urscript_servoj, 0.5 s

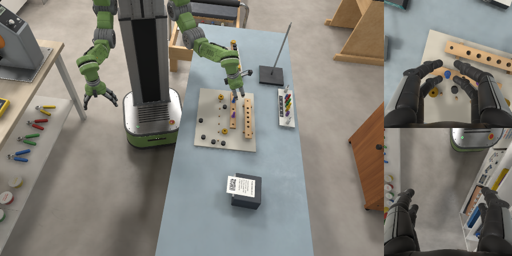R joints 11 -29 69 74 119 149 18, 422 -264 62, 0 0 -100, 0 100 0, 126, tips 18 -74 147, 18 74 147, -18 74 147, -18 -74 147. L joints 21 -10 61 62 113 132 -76, 477 430 85, 1 34 -94, 100 -2 0, 20, tips 18 18 147, 18 -18 147, -18 -18 146, -18 18 147. Torso joints 694. Base. Camera 1382 -35 1143, -56 15 -82, 18 98 5
servoj([0.1925, -0.5118, 1.2032, 1.2861, 2.0738, 2.6059, 0.3104]) # right
rq_move(0) # right
set_thumb([0.018, -0.074, 0.147]) # right
set_index([0.018, 0.074, 0.147]) # right
set_middle([-0.018, 0.074, 0.147]) # right
set_ring([-0.018, -0.074, 0.147]) # right
servoj([0.3582, -0.1696, 1.0642, 1.0758, 1.9694, 2.2993, -1.3291]) # left
rq_move(215) # left
set_thumb([0.018, 0.018, 0.147]) # left
set_index([0.018, -0.018, 0.147]) # left
set_middle([-0.018, -0.018, 0.146]) # left
set_ring([-0.018, 0.018, 0.147]) # left
set_torso([0.694])
set_base([0.000, 0.000, 0.0000])

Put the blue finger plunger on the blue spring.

servoj([0.3574, -0.1619, 0.9916, 1.0940, 2.0209, 2.2235, -1.2635]) # left
rq_move(214) # left
set_middle([-0.018, -0.018, 0.147]) # left
